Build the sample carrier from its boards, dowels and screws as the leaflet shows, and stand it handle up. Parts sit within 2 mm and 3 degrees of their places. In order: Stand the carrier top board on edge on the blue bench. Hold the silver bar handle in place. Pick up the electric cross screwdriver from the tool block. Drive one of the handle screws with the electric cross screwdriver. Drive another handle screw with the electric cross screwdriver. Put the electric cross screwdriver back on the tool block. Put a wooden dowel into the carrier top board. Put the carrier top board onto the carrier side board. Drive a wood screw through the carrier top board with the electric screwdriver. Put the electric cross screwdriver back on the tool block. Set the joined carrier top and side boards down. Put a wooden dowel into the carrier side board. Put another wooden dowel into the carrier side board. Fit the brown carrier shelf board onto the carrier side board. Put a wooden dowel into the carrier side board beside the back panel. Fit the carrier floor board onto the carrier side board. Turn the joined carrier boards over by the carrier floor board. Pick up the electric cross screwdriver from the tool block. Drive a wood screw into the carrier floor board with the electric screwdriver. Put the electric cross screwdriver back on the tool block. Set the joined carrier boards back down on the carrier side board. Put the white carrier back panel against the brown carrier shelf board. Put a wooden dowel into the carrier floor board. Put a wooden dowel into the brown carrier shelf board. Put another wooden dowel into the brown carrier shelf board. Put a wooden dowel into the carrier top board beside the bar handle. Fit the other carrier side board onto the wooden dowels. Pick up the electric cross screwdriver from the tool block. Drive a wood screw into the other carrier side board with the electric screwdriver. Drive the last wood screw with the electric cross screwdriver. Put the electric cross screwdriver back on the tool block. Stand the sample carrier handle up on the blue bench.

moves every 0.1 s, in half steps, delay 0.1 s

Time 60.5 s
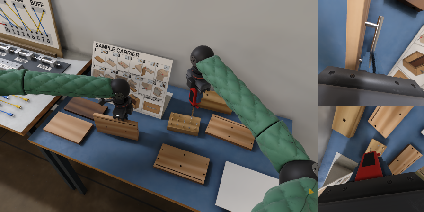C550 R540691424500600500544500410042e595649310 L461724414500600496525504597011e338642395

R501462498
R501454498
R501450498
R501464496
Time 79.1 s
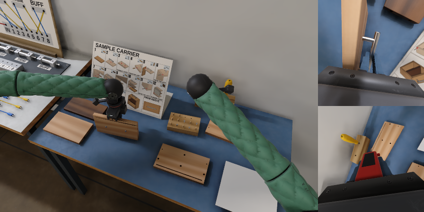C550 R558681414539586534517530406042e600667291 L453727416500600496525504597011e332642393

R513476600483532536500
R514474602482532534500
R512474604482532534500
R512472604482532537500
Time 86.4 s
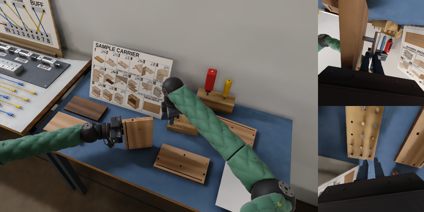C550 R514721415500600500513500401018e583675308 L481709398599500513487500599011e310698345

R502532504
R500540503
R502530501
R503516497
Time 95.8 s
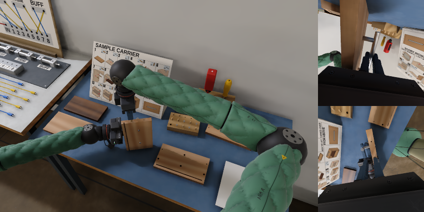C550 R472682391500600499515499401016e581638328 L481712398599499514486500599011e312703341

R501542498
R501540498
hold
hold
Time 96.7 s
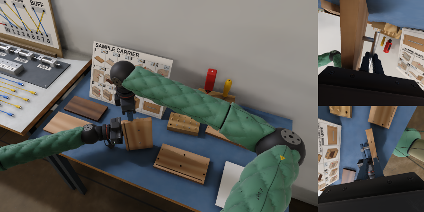C550 R472683391501600499515499401016e580638328 L481712399599499514486500599011e311703341

hold
hold
R500464500500502500514e495480509 L501476496
R501426508501502498500e490456518 L503454497503500503500
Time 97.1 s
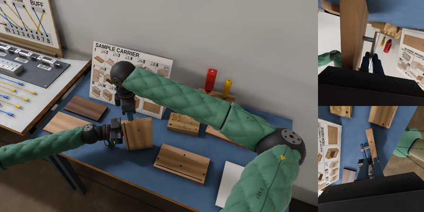C550 R472683391500600499515499401016e581638328 L481712399599499514487500599011e311702341

R496408530503502497500 L501446498519500503500
R492426548 L500460497537500505500
R490478562500504497500 L500478497556500508500
R490524565500504497500 L501488498569500508500
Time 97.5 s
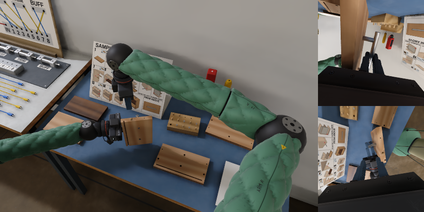C550 R472668397502600500514499401030e577629333 L481704398599500514486487598011e309697345

R494534542 L503498497572500508500
L503496497570500509500
R503500497503500500500 L501494496570500509500
L502494494573500509500
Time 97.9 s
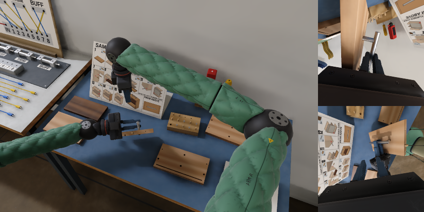C550 R470672407503600499512499401030e572630336 L481703399599500513490434575011e311702341

L501498496573498509500
L501496498572498508500
L500496500573500509500
L501496498572500511500e529536472
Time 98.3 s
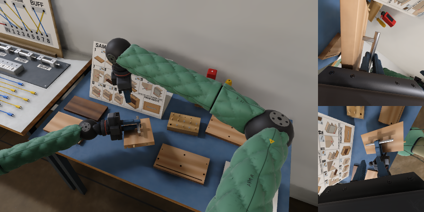C550 R470672407503600500512500401030e572630336 L481703398599499514494407537011e314709335

L503496497573500509500
L504496495573500509500e530534473
L501496496572498511500
L501494498572498511500
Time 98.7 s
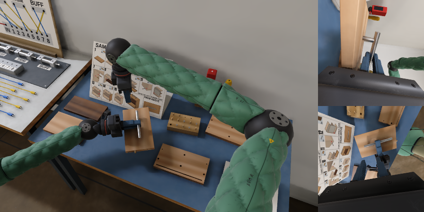C550 R470672407503600500512499401030e572630336 L481703399599499513502402478011e318716327

L501496498575500510500
L501496498575500510500
L501496496573500509500
L501496496573500509500
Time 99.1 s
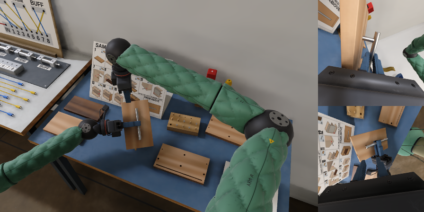C550 R470672407503600500512499401030e572630336 L481703399599500514509428431011e323721321

L503496497573500509500e524520486
L503496497575500510500
L501494498575500510500
L500496497568500510500
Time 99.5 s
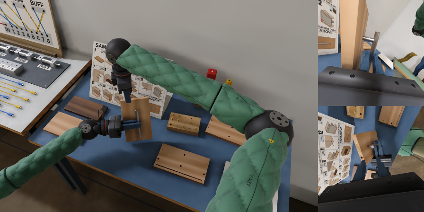C550 R470672407503600500512499401030e572630336 L481703399599500513513474404011e326725318

L500496497543498505500
L503496497517498501500
L503496497
hold
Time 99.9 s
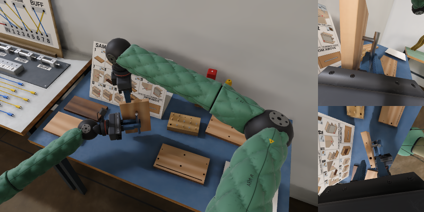C550 R470672407503600500512499401030e572630336 L481703398599499514514500401011e327726316

hold
R504514498500498503500
R507536498500496503500 L500496497503500500500
R507560498
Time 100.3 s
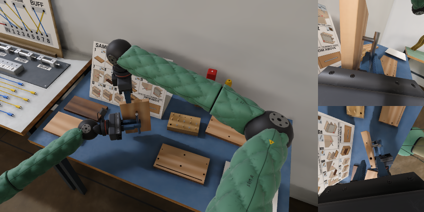C550 R471676407502600500513499401030e573632335 L481703399599499514514500401011e327726316

R504576498
R503584497e495544493
R504584495e496542492
R503562497e494534495 L503494497
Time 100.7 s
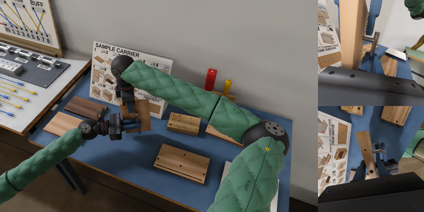C550 R471691407502600500514499401030e573639334 L481704399599499514514500401011e327726316

R501540496e493528496
R500514497e496512499
R501504496499500502500 L500496497
hold
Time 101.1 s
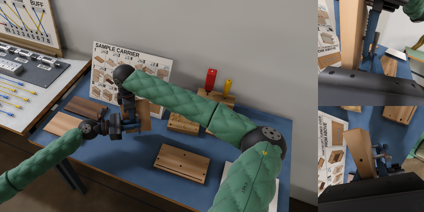C550 R471699407502600499514499401030e572643333 L481703399599499514514500401011e328726316

R500498497500500500470
hold
hold
R503496497
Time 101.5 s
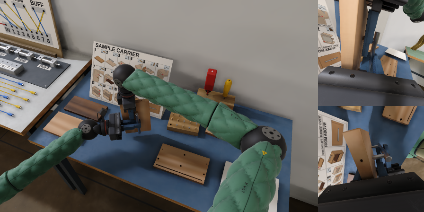C550 R471699407502600499514499401016e572643333 L481703399599499514514500401011e328726316

hold
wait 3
L500496497500500500510
L500496497500500500509
hold
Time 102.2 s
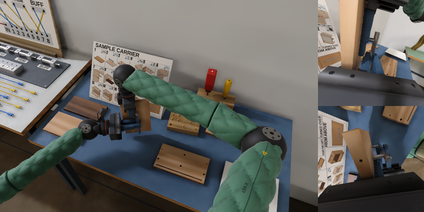C550 R471699407502600499514499401016e572644333 L481703399599500514514499401011e327726316

hold
L494498495
L480498493
L462498492
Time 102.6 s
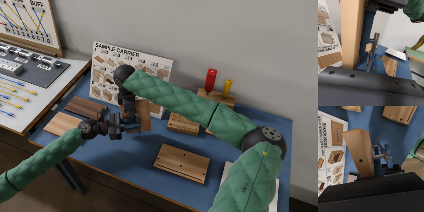C550 R471699407502600499514499401016e572644333 L480703398599499514514500401020e326726315

L444496489
L434498489
L429498488
L433498486e460486470
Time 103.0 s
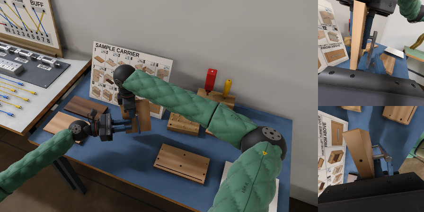C550 R471699407502600499514499401016e572644333 L468704397599500514514500401020e317723308

L439498488
L454498493
L478496495
hold
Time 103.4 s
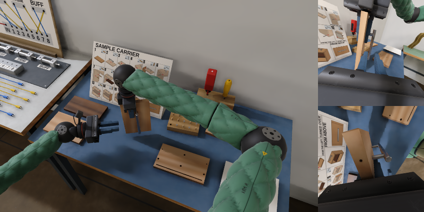C550 R471699407502600499514499401016e573644333 L456704395599499514514500401020e310721302

hold
hold
R530474476500488500500 L497460516496500517500e490478552
R561454455500476500500 L495422535490500534500e471444606
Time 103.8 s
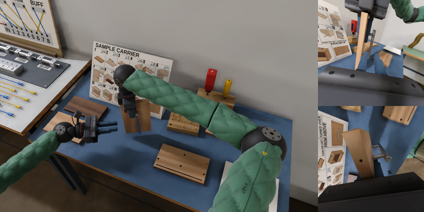C550 R473698405502600499517499401016e575643331 L456702396599503513513499401020e309719305

R580444444502470501500 L497400544490500544500e464412647
R579446443500468500500 L502406541487498547500e482412649
R577450445500470500500 L511412540486496548500e533448635
R576456446500470500500 L523420538485496550500e592490621
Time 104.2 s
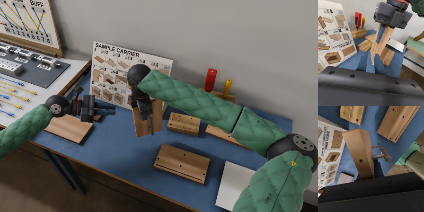C550 R487689396501600500535500406016e587638323 L456685404594532513515496401020e304706327

R573468447497470500500 L541434529483496551500e637514617
R572472448498470499500 L557446522485494552500e663512617
R571478450500472500500 L568460515486494551500e664496616
R573480447500472500500 L578470510487494549500e651468618
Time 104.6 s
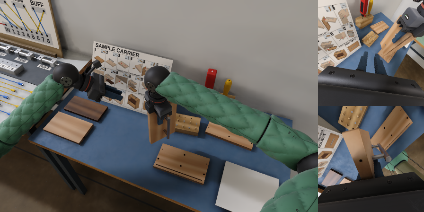C550 R504683385501600500556500417016e603632306 L467671412573567511522491403020e335705356

R573484447500472500500 L583480504489496548500e634446611
R575486445500470500500 L589490499490496546500e632442597
R580492442500468500500 L596498494491494545500e636438587
R585500438500466500500 L606508489491494542500e617416587
